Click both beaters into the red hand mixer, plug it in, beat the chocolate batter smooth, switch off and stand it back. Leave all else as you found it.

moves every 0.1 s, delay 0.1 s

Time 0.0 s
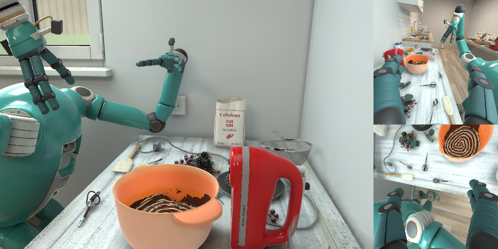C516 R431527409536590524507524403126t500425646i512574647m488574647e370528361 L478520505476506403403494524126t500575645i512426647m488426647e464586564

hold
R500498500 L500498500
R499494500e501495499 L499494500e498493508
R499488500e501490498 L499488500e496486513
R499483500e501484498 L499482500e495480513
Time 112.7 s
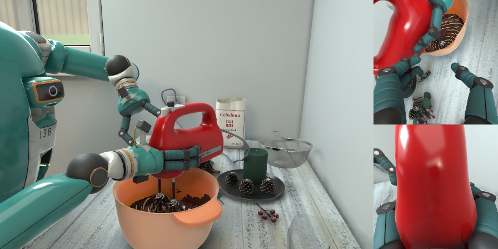C516 R496562412567509574574500433070t500457646i512543647m488545647e406572315 L476562431541573446412546495060t500540646i512462646m488462647e439530536

hold
hold
hold
hold
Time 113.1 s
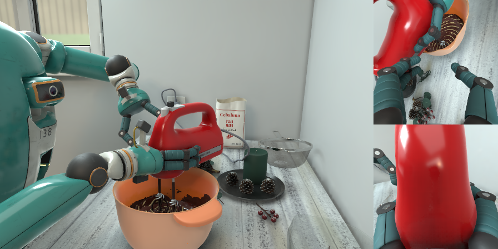C516 R495562411566509574575500433070t500457646i512543647m488545647e406572315 L476562431541573446412546495060t500540646i512462646m488462647e439530536

hold
hold
hold
hold
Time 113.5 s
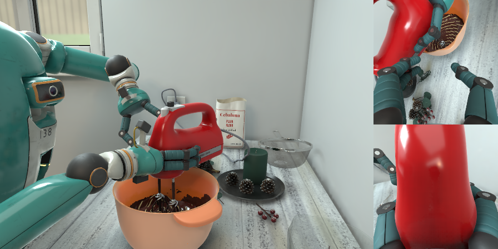C516 R495562412566509574575500433070t500457646i512543647m488545647e406572315 L476562431541573446412546495060t500540646i512462646m488462647e439530536

hold
hold
hold
hold
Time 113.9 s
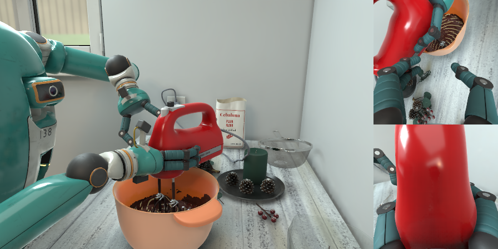C516 R495562412566509574575500433070t500457646i512543647m488545647e406572315 L476562431541573446412546495060t500540646i512462646m488462647e439530536

hold
hold
R491498496
R483498491501500499500
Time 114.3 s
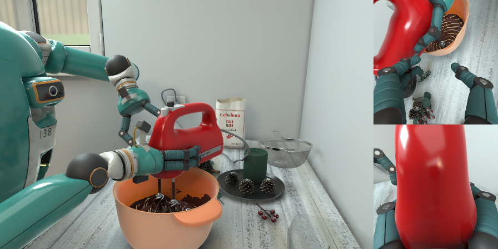C516 R494562411566509574575500433070t500457646i512543647m488545647e405571315 L476562431541573446412546495060t500540646i512462646m488462647e439530536

R481498488
R483497486
R485498484501500499500
R487498482
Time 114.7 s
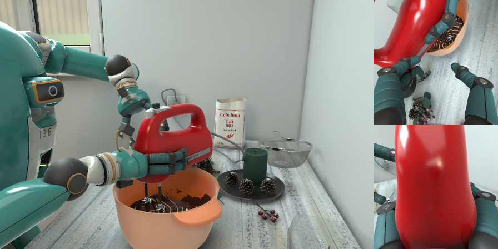C516 R486562404567508574574500433070t500457646i512543647m488545647e396567308 L476562431541573446412546495060t500540646i512462646m488462647e439530536

R491498481501500499500
R494497481
R498498481501500499500
R501498481
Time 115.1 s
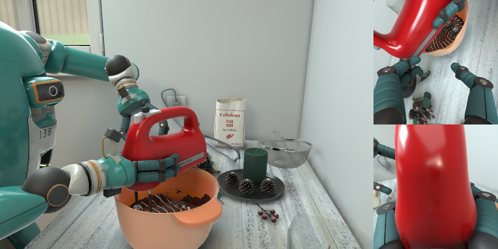C516 R484562396567507574574500433070t500457646i512543647m488545647e392557300 L476562431541573446412546495060t500540646i512462646m488462647e439530536

R506498483501500499500
R510497485
R515497489
R519498493
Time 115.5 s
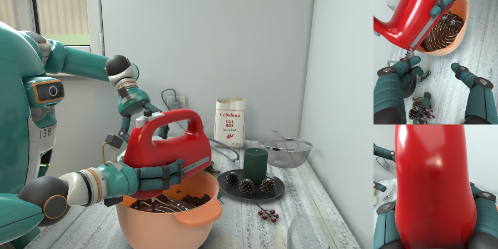C516 R488562390567506574574500433070t500457646i512543647m488545647e396548295 L476562431541573446412546495060t500540646i512462646m488462647e439530536

R523498499
R525497505500500500500
R526498511499500500500
R526498517499500500500
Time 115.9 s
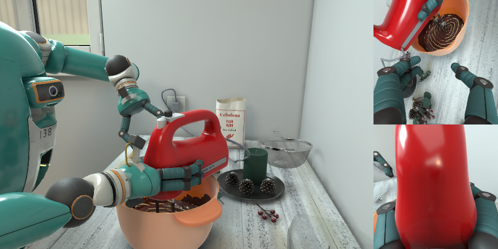C516 R500563392566507574575500433070t500457646i512543647m488545647e407548297 L476562431541573446412546495060t500540646i512462646m488462647e439530536

R522498523
R518497526499501500500
R512498527499501501500
R505497527
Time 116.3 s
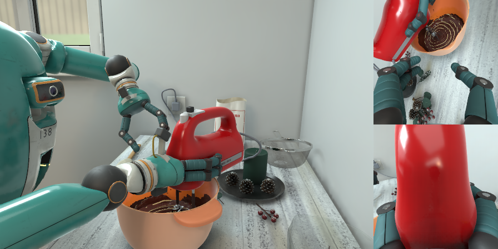C516 R507563402567509574574500433070t500457646i512543647m488545647e415559306 L476562431541573446412546495060t500540646i512462646m488462647e439530536

R498498524
R493497521
R488498517
R485498512
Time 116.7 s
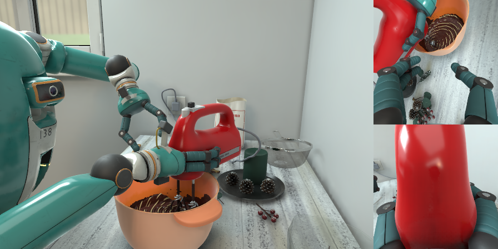C516 R504563412567509574574500433070t500457646i512543647m488545647e415569315 L476562431541573446412546495060t500540646i512462646m488462647e439530536

R482498507
R480498503
R479499499
R479498496501499499500e479503497
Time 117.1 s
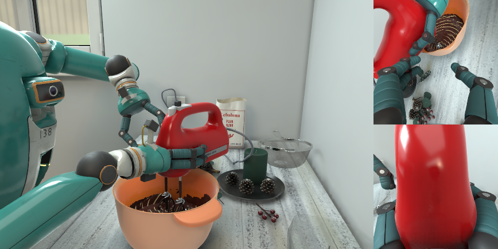C516 R496563413567509574574500433070t500457646i512543647m488545647e408573317 L476562431541573446412546495060t500540646i512462646m488462647e439530536

R480497492e479499493
R481498489501500499500e479494488
R483498486501500499500e481489484
R484498484
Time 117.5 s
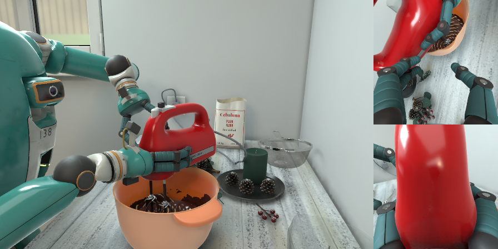C516 R489562408567508574574500433070t500457646i512543647m488545647e398571313 L476562431541573446412547495060t500540646i512462646m488462647e439530536

R486498482501500499500
R489497481
R493498480501500499500
R496498480
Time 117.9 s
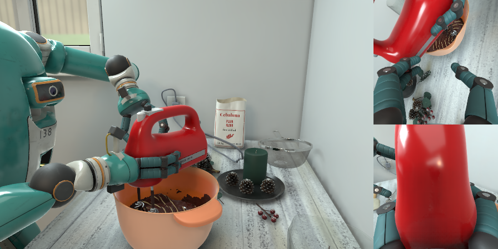C516 R484562400567507574574500433070t500457646i512543647m488545647e392562304 L476562431541573446412546495060t500540646i512462646m488462647e439530536

R500498480
R504497481501500499500
R509498483
R513498487
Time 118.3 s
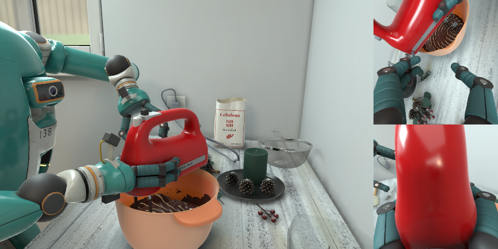C516 R486562391567506574574500433070t500457646i512543647m488545647e393551297 L476562431541573446412546495060t500540646i512462646m488462647e439530536

R518498491
R521497495
R524497502500500500500
R526498508
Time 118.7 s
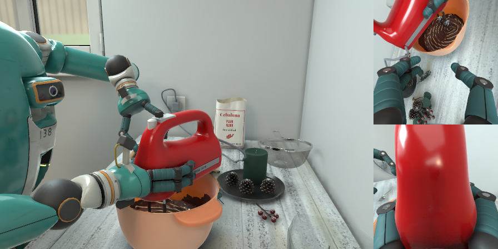C516 R495562390567506574574500433070t500457646i512543647m488545647e402547295 L476562431541573446412546495060t500540646i512462646m488462647e439530536

R526498515499500500500
R525498520
R520497525499501500500
R514498527
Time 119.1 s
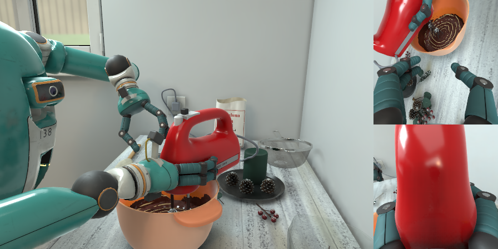C516 R505563398567508574574500433070t500457646i512543647m488545647e413555303 L476562431541573446412546495060t500540646i512462646m488462647e439530536

R508497527500500500500
R502497526500500500500
R495498522
R490498518500500500500
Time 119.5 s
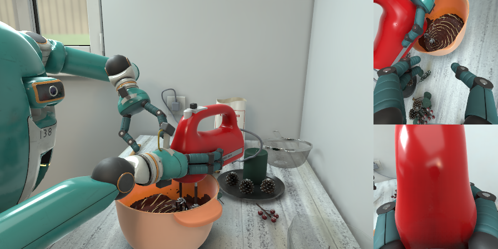C516 R507563409567509574574500433070t500457646i512543647m488545647e416566313 L476562431541573446412546495060t500540646i512462646m488462647e439530536

R486498514
R483498510
R480498505
R479498500
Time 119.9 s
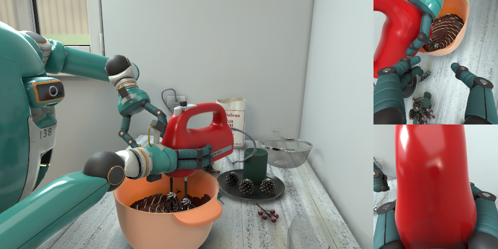C516 R499563413567510574574500433070t500457646i512543647m488545647e411572318 L476562431541573446412546495060t500540646i512462646m488462647e439530536

R479498496501500499500
R480498493
R481498490
R481498487502499499500
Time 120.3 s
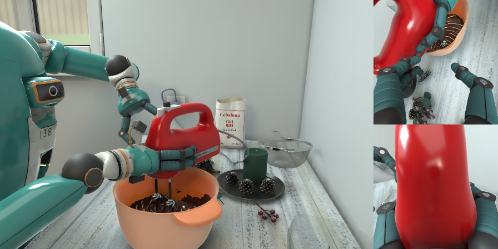C516 R492562410567509574574500433070t500457646i512543647m488545647e402572315 L476562431541573446412546495060t500540646i512462646m488462647e439530536

R483498485e480490485
R486498483e481487485
R488497482501500499500e486481481
R491497480e489476479
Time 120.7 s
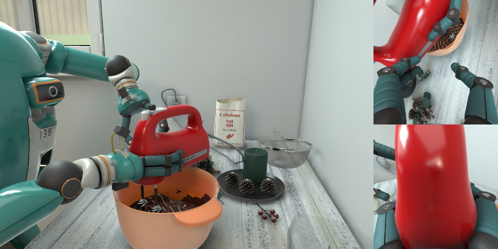C516 R485562402567507574574500433070t500457646i512543647m488545647e394566307 L476562431541573446412547495060t500540646i512462646m488462647e439530536

R495500480e493476479
R499496480
R502498481501500499500
R506498482
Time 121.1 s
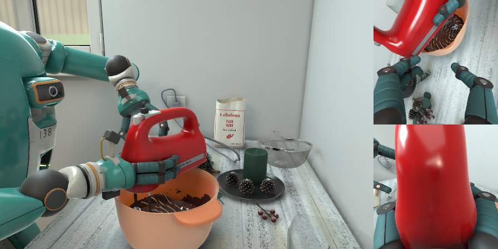C516 R485562393567506574574500433070t500457646i512543647m488545647e392555299 L476562431541573446412546495060t500540646i512462646m488462647e439530536

R511498485
R514497489
R510497494
hold
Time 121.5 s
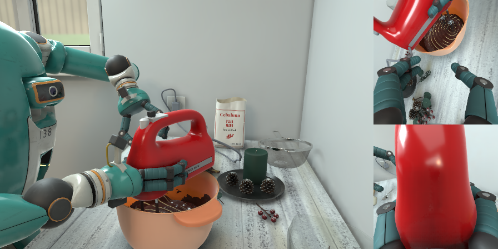C516 R489562389567506574574500433070t500457646i512543647m488545647e397547295 L476562431541573446412546495060t500540646i512462646m488462647e439530536

hold
hold
hold
hold
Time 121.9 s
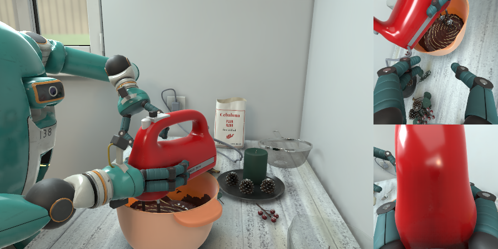C516 R489562389567506574574500433070t500457646i512543647m488545647e397547295 L476562431541573446412546495060t500540646i512462646m488462647e439530536

hold
hold
hold
hold
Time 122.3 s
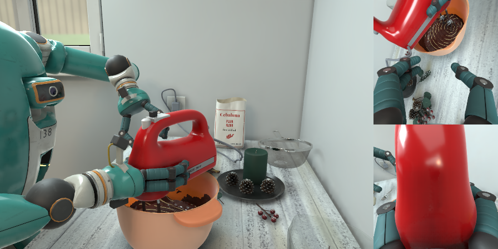C516 R489562389567506574574500433070t500457646i512543647m488545647e397547295 L476562431541573446412546495060t500540646i512462646m488462647e439530536

hold
hold
hold
hold
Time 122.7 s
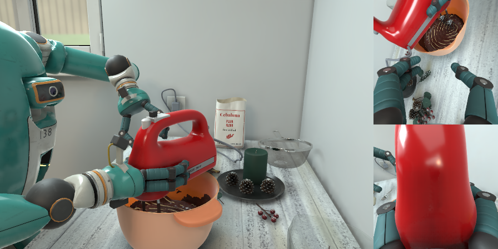C516 R489562389567506574574500433070t500457646i512543647m488545647e397547295 L476562431541573446412546495060t500540646i512462646m488462647e439530536

hold
hold
hold
hold
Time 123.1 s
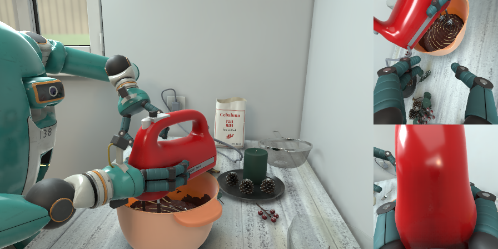C516 R489562389567506574574500433070t500457646i512543647m488545647e397547295 L476562431541573446412546495060t500540646i512462646m488462647e439530536

hold
hold
hold
hold
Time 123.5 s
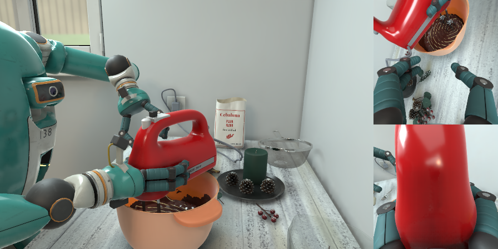C516 R489562389567506574574500433070t500457646i512543647m488545647e397547295 L476562431541573446412546495060t500540646i512462646m488462647e439530536

hold
hold
hold
hold
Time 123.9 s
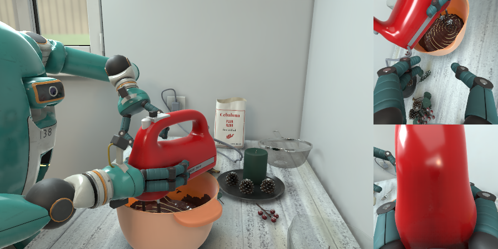C516 R489562389567506574574500433070t500457646i512543647m488545647e397547295 L476562431541573446412546495060t500540646i512462646m488462647e439530536

R509498500
R520498500500500500500
R526498504
R526499510499500500500
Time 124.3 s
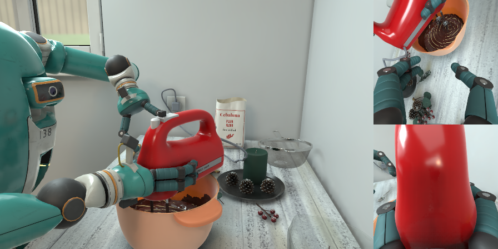C516 R498562391567507574575500433070t500457646i512543647m488545647e404547296 L476562431541573446412546495060t500540646i512462646m488462647e439530536

R524498517
R521498522
R517498525499500501500
R513498526
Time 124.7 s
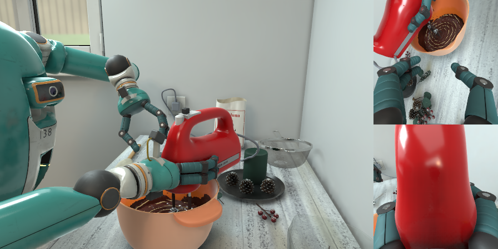C516 R506563399566508574575500434070t500457646i512543647m488545647e414555303 L476562431541573446412546495060t500540646i512462646m488462647e439530536

R506497526
R500498524500501500500
R494497520
R490497517
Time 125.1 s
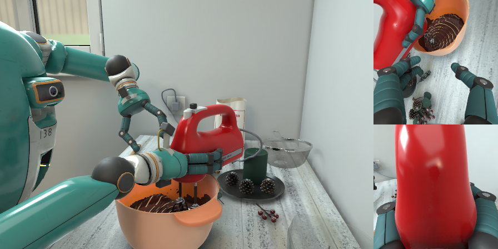C516 R507562409567509574574500433070t500457646i512543647m488545647e416567314 L476562431541573446412546495060t500540646i512462646m488462647e439530536

R486498513
R484499509
R482498505
R480498501
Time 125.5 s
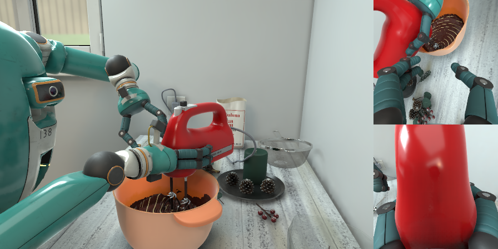C516 R499563413567509574574500433070t500457646i512543647m488545647e410573318 L476562431541573446412546495060t500540646i512462646m488462647e439530536

R480497497501500499500
R481498494
R481498491501499499500
R482498488
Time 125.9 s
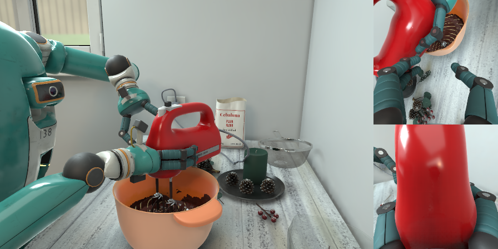C516 R491562410567508574574500433070t500457646i512543647m488545647e402572315 L476562431541573446412546495060t500540646i512462646m488462647e439530536

R484498486501500499500
R485498484
R487498483501500499500
R490498481
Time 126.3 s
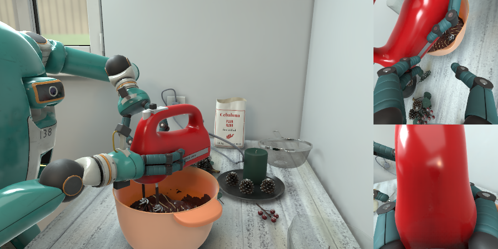C516 R485562403567507574574500433070t500457646i512543647m488545647e394567308 L476562431541573446412546495060t500540646i512462646m488462647e439530536

R493498481501499499500
R496498481
R501498481501500499500
R504498482
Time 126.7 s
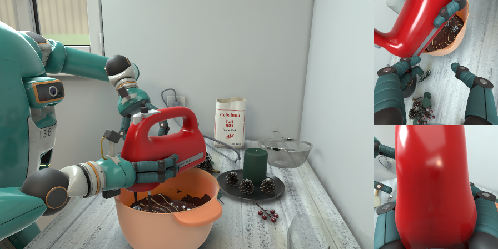C516 R484562394567506574575500433070t500457646i512543647m488545647e392556299 L476562431541573446412546495060t500540646i512462646m488462647e439530536

R508498484
R512497487
R516497490
R519497494
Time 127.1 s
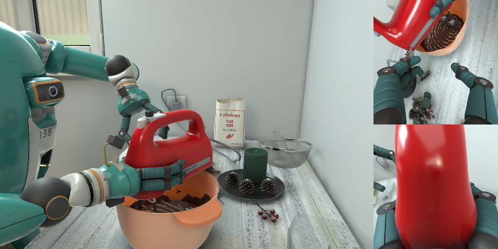C516 R489562389566506574575500433070t500457646i512543647m488545647e397547295 L476562431541573446412546495060t500540646i512462646m488462647e439530536

R523498500
R525498506500501500500
R525498512
R524497518499500500500
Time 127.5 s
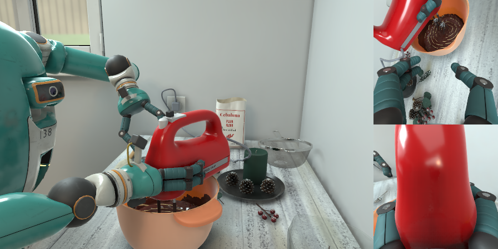C516 R501563393567507574574500433070t500457646i512543647m488545647e407549297 L476562431541573446412546495060t500540646i512462646m488462647e439530536

R521498523499500501500
R517498525
R510498526
R505497526499500500500e511523522
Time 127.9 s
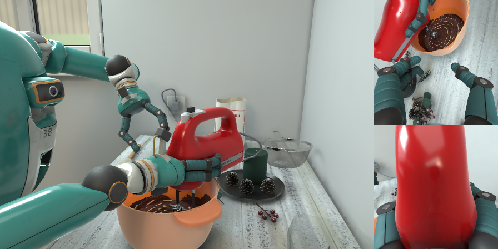C516 R507563402567508574574500433070t500457646i512543647m488545647e415559307 L476562431541573446412546495060t500540646i512462646m488462647e439530536

R499498524e506520520
R494498520
R489498516
R485498512
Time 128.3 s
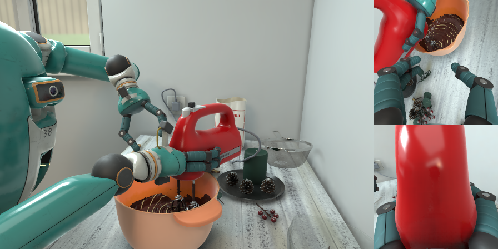C516 R505563412566510574574500433070t500457646i512543647m488545647e416568314 L476562431541573446412546495060t500540646i512462646m488462647e439530536

R483498508
R482498504
R480498500501500499500e480508502
R480498496e477507501
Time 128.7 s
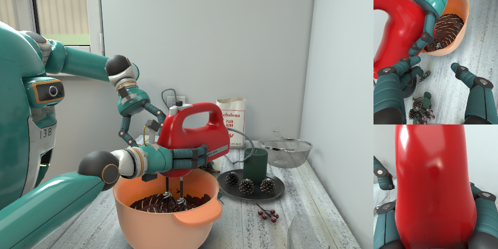C516 R498563413567509574574500433070t500457646i512543647m488545647e409572317 L476562431541573446412546495060t500540646i512462646m488462647e439530536

R481498493e478502496
R481497490501500499500e480496491
R482498488e481491486
R484498486502499499500e482488484
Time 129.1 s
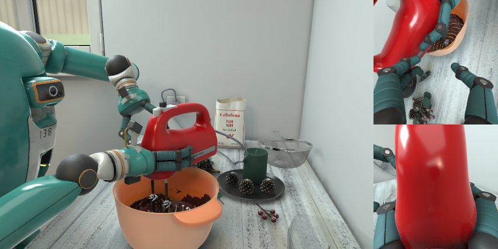C516 R490563409567508574574500433070t500457646i512543647m488545647e399571313 L476562431541573446412546495060t500540646i512462646m488462647e439530536

R486498484e484485482
R488498482e486482481
R491498481501500499500e489479480
R494497481e493477481
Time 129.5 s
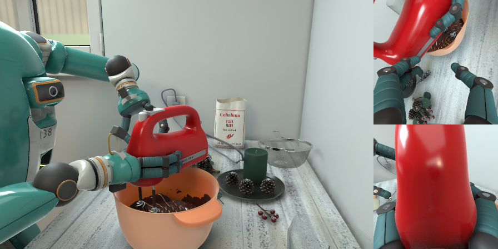C516 R485562401567507574575500433070t500457646i512543647m488545647e393563305 L476562431541573446412547495060t500540646i512462646m488462647e439530536

R497498481e496476482
R501497481e500475483
R505498483501500499500e504476485
R509498484
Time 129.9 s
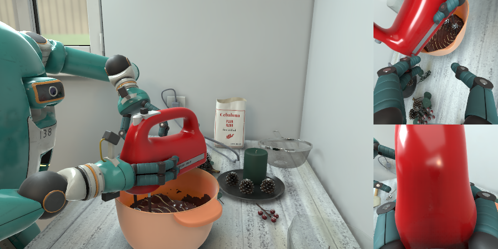C516 R485562392567506574575500433070t500457646i512543647m488545647e393553298 L476562431541573446412547495060t500540646i512462646m488462647e439530536

R513497488
R517498491
R520498496
R523498501500500500500
